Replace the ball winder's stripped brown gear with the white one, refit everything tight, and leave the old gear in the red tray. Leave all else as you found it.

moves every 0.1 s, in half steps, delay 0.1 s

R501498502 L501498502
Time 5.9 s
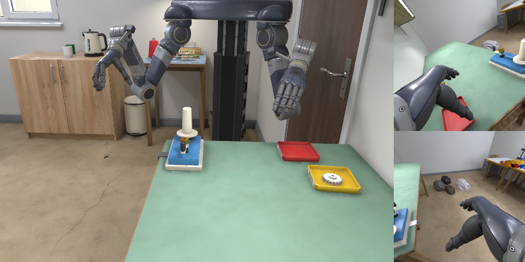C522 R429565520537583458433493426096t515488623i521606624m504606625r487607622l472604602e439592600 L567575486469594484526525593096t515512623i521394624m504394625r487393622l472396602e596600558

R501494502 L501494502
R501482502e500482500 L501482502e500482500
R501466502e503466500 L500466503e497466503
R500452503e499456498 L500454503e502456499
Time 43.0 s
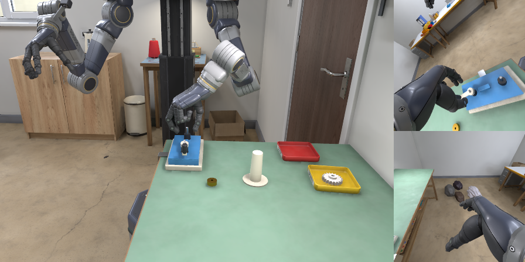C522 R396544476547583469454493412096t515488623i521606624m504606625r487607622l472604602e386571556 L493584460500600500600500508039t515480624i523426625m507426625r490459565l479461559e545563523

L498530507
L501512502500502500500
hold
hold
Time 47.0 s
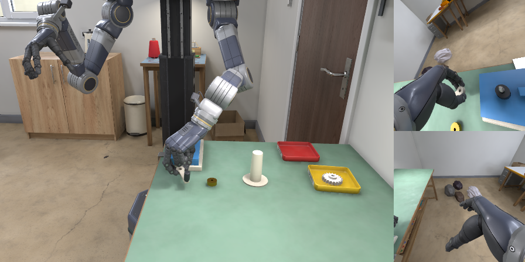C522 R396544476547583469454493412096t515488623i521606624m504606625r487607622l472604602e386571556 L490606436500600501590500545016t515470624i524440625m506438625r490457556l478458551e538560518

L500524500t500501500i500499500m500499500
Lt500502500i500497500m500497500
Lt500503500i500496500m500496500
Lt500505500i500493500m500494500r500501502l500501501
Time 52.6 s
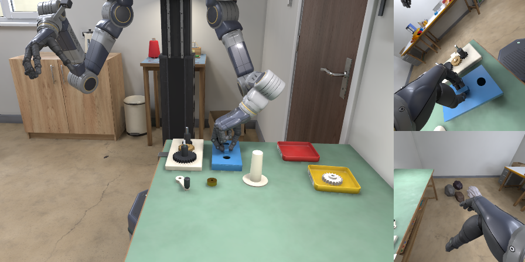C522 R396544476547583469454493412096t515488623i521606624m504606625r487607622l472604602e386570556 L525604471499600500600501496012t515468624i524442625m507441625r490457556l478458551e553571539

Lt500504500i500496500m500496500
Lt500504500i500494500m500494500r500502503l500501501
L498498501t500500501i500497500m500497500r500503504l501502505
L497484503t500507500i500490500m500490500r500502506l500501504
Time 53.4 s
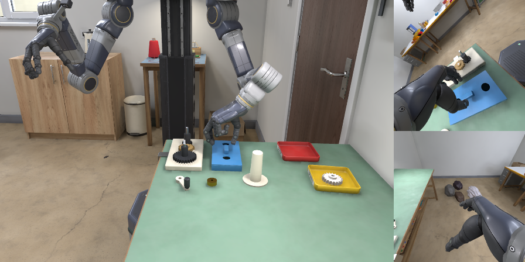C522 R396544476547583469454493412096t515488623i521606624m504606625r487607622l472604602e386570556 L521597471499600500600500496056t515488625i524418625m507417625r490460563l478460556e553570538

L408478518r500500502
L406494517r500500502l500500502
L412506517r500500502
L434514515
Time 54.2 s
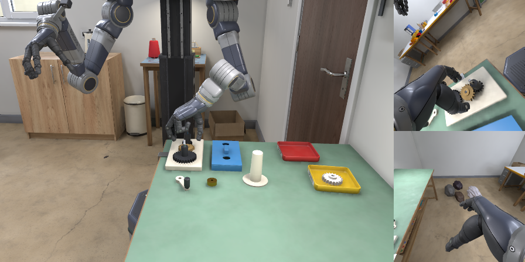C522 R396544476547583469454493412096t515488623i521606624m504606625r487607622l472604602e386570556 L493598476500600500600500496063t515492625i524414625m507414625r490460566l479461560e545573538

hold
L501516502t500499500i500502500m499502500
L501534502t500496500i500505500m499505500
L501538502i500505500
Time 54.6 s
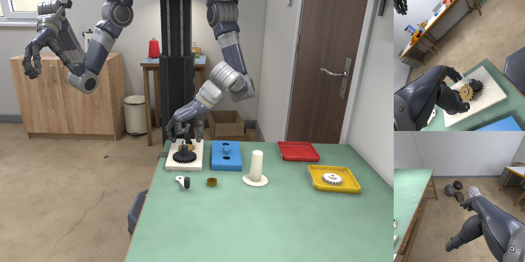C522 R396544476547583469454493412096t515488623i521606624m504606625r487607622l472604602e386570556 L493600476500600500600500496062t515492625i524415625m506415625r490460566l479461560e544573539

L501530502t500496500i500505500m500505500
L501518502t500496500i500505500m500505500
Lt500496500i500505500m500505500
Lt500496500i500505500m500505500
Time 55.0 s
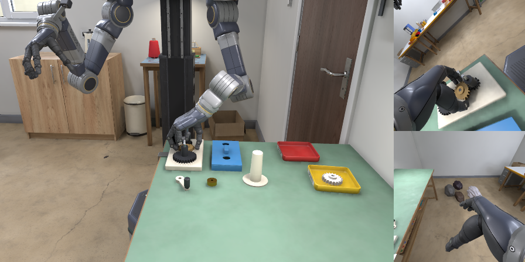C522 R396544476547583469454493412096t515488623i521606624m504606625r487607622l472604602e386570556 L493606476500600500600500496051t515488625i524422625m506422625r490460566l479461560e543575541

Lt500496500i500505500m500505500
Lt500496500i500505500m500505500
Lt500495500i500499500m500499500
Lt500499500
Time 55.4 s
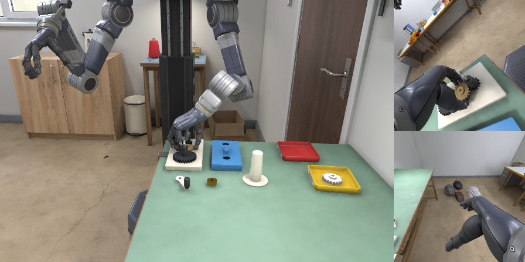C522 R396544476547583469454493412096t515488623i521606624m504606625r487607622l472604602e386570556 L493606476500600500600500496044t515485625i524426626m506426625r490460566l479461560e543575541

Lt500493499i500504499m500503499r500500499l500500499
L501498502t501487498i499508499m500508498r500500497l500500498
L500490503t501482497i499511499m500510498l501500497
L501478502r500500497
L501466502t501482496i499510498m500509498r500500497l501499497
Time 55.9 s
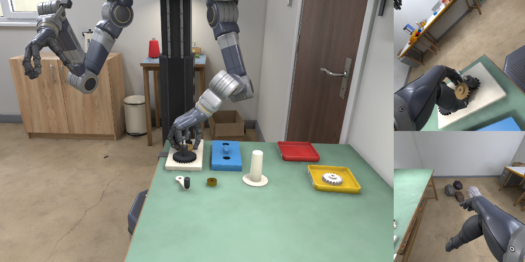C522 R396544476547583469454493412096t515488623i521606624m504606625r487607622l472604602e386570556 L493605476500600500600500496041t515483624i524426625m506426625r490460564l479461558e543575540

L503458503r500500497
L507450502500498500500r500500497l500500498
L513440502500496500500r500500497l500500498
L528430502500488500500t501484498i499508499m500508498l500500498
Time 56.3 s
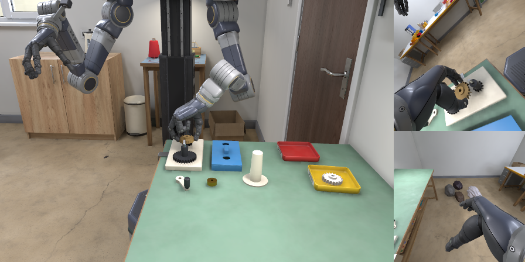C522 R396544476547583469454493412096t515488623i521606624m504606625r487607622l472604602e386570556 L494596476500600500600500496041t515483624i524427625m506427625r490460561l479460555e544573538

L549426503501480502500t501487498i499506499m500506498r500499497l500499498e525488492
L568438503501472502500l500499498
L579456504500468500500t501486498i499507499
L583474505500466500500t501484497i499508498m500508498r499499499l500499499
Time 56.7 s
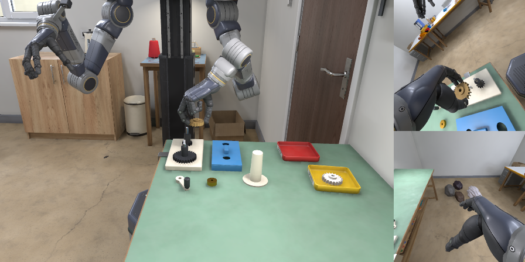C522 R396544476547583469454493412096t515488623i521606624m504606625r487607622l472604602e386571556 L503582476499600500599501510041t515483624i524427626m506427625r490459557l479460552e549571537

L585486504500466500500t502482497i499509498
L584494502502466499500t502481497m500509498r500498499
L584500502502466499500l500499500
L585504504500466500500t501484497i499508498m500507498
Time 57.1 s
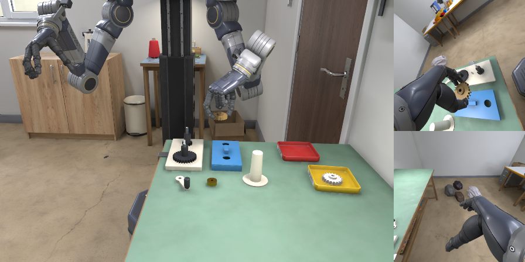C522 R396544476547583469454493412096t515488623i521606624m504606625r487607622l472604602e386570556 L522578477499600500593501536041t515483624i524427625m506427625r490458556l478459551e552573543

L583508505500466500500t501487498i499506499m500506498
L585512504500466500500
L584516502499466498500t501486498i499507499m500507498
L584520502500466497500
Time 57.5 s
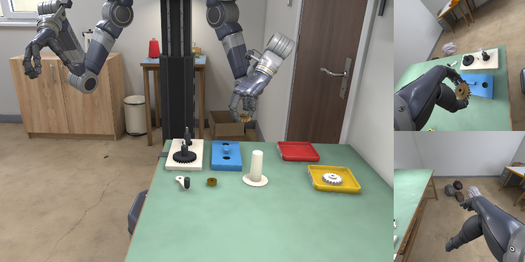C522 R396544476547583469454493412096t515488623i521606624m504606625r487607622l472604602e386570556 L540580477499600500581501559041t515483624i524427625m506427625r490457556l478458551e553575549

L584522502502466499500t501485497
L583524505500466500500t501484497i499508499e507502520
L583526505500466500500
L582530504500466500500
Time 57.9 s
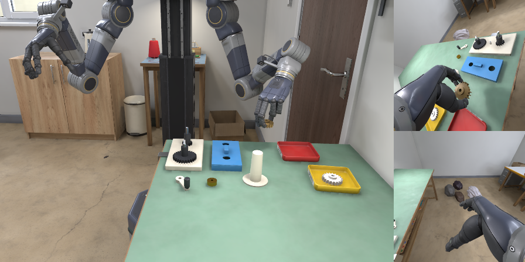C522 R396544476547583469454493412096t515488623i521606624m504606625r487607622l472604602e386570556 L559585478499600500563501578041t515483624i524427625m506426625r490457556l478458551e553576554

L581532502499466498500
L579534504500466497500t501483497i499509498m499509498
L571536503502470499500t501482497
L552534503500480500500
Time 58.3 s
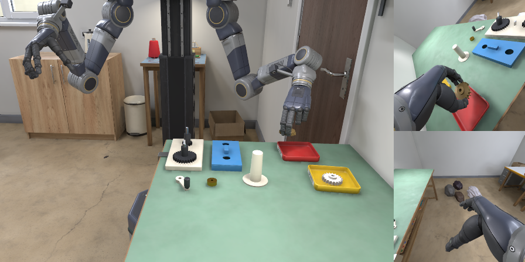C522 R396544476547583469454493412096t515488623i521606624m504606625r487607622l472604602e386570556 L577592478499600500541500591041t515483624i524427626m506427625r490457556l478458551e553577557

L531526502499488498500
L513514502499494498500t501484498i499508499m500507498
Lt501487498i500506499m500506498
hold
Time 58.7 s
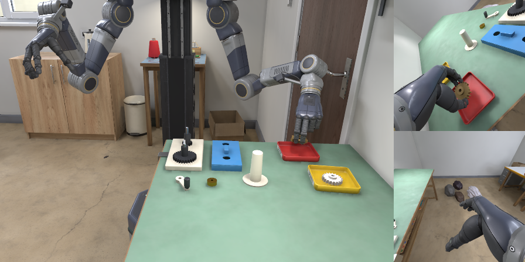C522 R396544476547583469454493412096t515488623i521606624m504606625r487607622l472604602e386570556 L585598478499600500530500595041t515483625i524427626m506427625r490457556l478458551e553577558

hold
hold
hold
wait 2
L500516503
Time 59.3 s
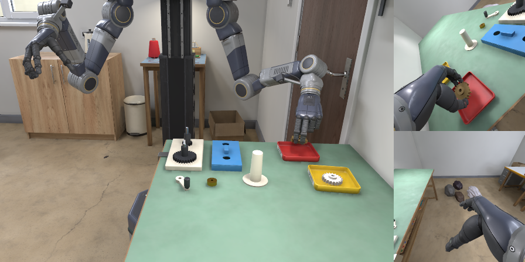C522 R396544476547583469454493412096t515488623i521606624m504606625r487607622l472604602e386570556 L585598478500600500530500595041t515483625i524427626m506427625r490457556l478458551e553577558

L501536502
L501540502
L501532502t501490499i499505499m500505499
L500526503t500497500i500502500m500502500
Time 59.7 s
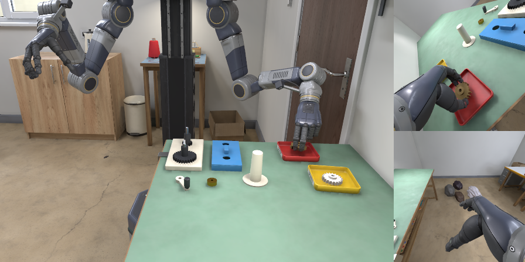C522 R396544476547583469454493412096t515488623i521606624m504606625r487607622l472604602e386570556 L585605478499600500530500595041t515483625i524427626m506427625r490457556l478458551e551578559

L498522501t500501500i500499500m500499500
L498514501t500502500i500498500m500498500
Lt500503500i500496500m500496500
Lt500504500i500496500m500496500
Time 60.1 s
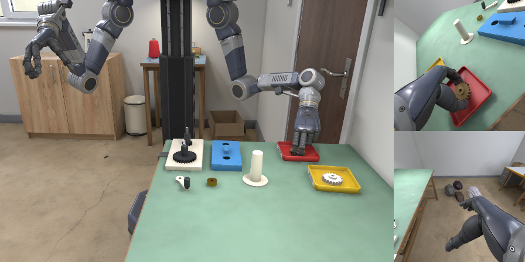C522 R396544476547583469454493412096t515488623i521606624m504606625r487607622l472604602e386570556 L585609478500600500530500595045t515485625i524425626m506425625r490457556l478458551e550578559

Lt500505500i500494500m500495500r500500503l501502502
L500498503t500503500i500497500m500497500r500501504l500501503
L501484502t500510500i500493500m501491500r500503505l501502506
L502466496500498500500t500506500r500502505
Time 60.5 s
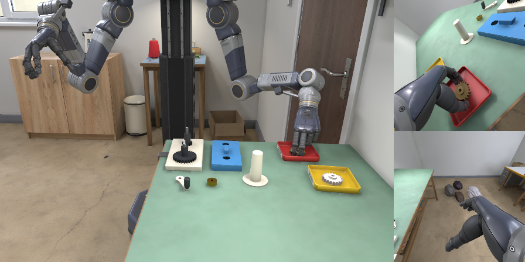C522 R396544476547583469454493412096t515488623i521606624m504606625r487607622l472604602e386570556 L585609479500600500530500595054t515489625i524420626m506420625r490458559l478459553e550578559

L507456471500496500500t500503500m500495500r499500504l500500503
L515458443500492500500t500499500r500499503l500500502
L520466422500488500500i499499500r500500502
L521476411500486500500m500501500r500500502e546462445
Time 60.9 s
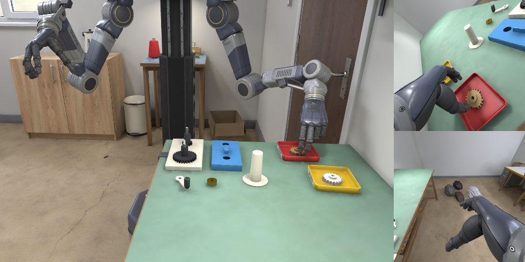C522 R396544476547583469454493412096t515488623i521606624m504606625r487607622l472604602e386570556 L587600470500600500526500597064t515493625i524415626m506414625r490459564l478460558e555575554

L523484404499486498500r500501501l500501501
L525490406499486498500
L523498410499486498500r500500501
L521506414499488498500
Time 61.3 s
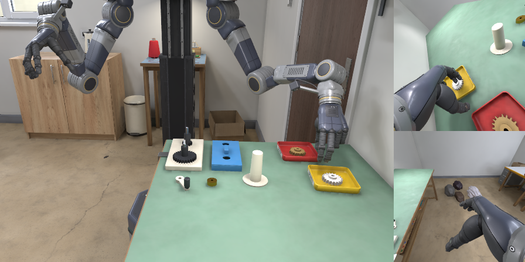C522 R396544476547583469454493412096t515488623i521606624m504606625r487607622l472604602e386571556 L593597449499600501516500599064t515493625i523414626m506414625r490460566l478461559e564566541

L515514435497490500500
L509518461497494500500
L505514485
hold
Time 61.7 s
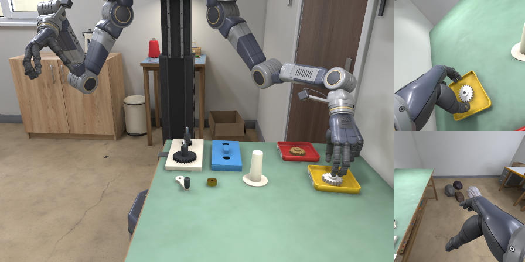C522 R396544476547583469454493412096t515488623i521606624m504606625r487607622l472604602e386571556 L596601436499600500510500599064t515493625i523414626m506414625r490459566l478461559e566557530

L500500503
hold
Lt500499500i500501500m500503500
L501512502t500497500i500504500m500505500
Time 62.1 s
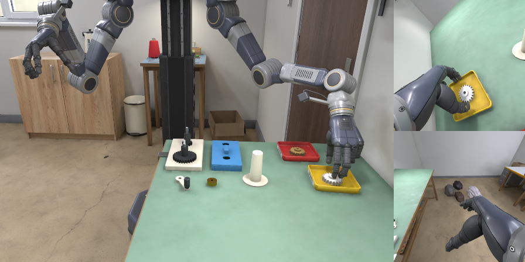C522 R396544476547583469454493412096t515488623i521606624m504606625r487607622l472604602e386571556 L596601436500600500510501600064t515493625i523414626m506414625r490459566l478461559e565557530

L504530502m500505500
L504536502t500497500i500504500m500505500
L501530502t500497500i500504500m500505500
L500518503499498498500t500497500i500504500m500505500
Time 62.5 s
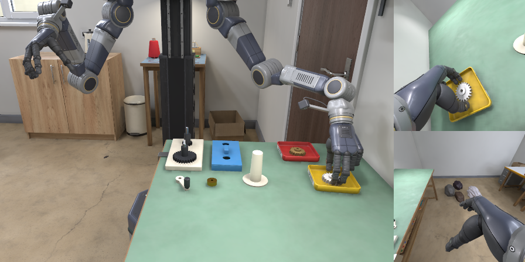C522 R396544476547583469454493412096t515488623i521606624m504606625r487607622l472604602e386571556 L597608436500600500510500599055t515490625i523418626m506421626r490459566l478461559e565557529

Lt500496500i500505500m500505500
Li500505500m500505500
Lt500496500i500506500m500505500
Lt500495500i500506500m500506500
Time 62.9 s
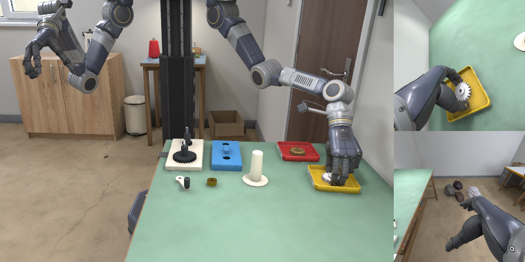C522 R396544477547583469454493412096t515488623i521606624m504606625r487607622l472604602e386571556 L597609436500600499509501600047t515488625i523425626m506427626r490459566l478461559e565557529

Li500506500m500506500
Lt500500499i500506500m500501500
Lt500494499i500503499m500503499r500500499
Lt501486498i500505498m500506497r500500497l501499498
